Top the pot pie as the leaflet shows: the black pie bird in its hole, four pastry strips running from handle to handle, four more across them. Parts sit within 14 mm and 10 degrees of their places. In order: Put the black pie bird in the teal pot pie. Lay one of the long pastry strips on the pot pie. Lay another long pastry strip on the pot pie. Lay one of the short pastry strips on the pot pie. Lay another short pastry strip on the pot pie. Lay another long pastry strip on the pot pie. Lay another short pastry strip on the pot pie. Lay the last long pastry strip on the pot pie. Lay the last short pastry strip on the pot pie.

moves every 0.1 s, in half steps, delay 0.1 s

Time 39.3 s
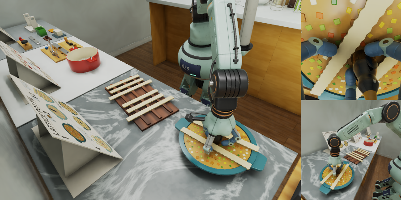C540 R545635350500600500565500576044t500470633i526515633m474515633e552530426

hold
R500490500
R500474500
R500450500
R496430503
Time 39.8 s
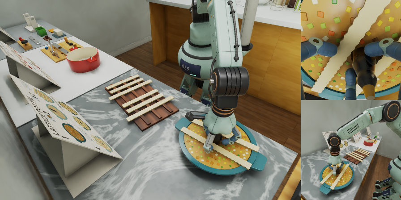C540 R545632350500600500565500576044t500470633i526515633m474515633e552528427

R485416517500502500500
R468416537500510500500
R447434563502528498500
R430460583502546498500
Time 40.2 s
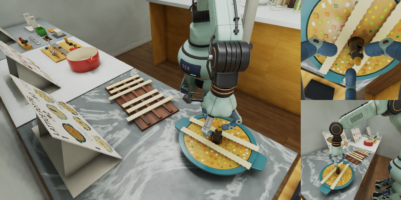C540 R543618353500600499566501575044t500470633i526515633m474515633e550517434

R423480590502558500500
R422490592502566502500
R423496590502566502500
R423498590502568500500
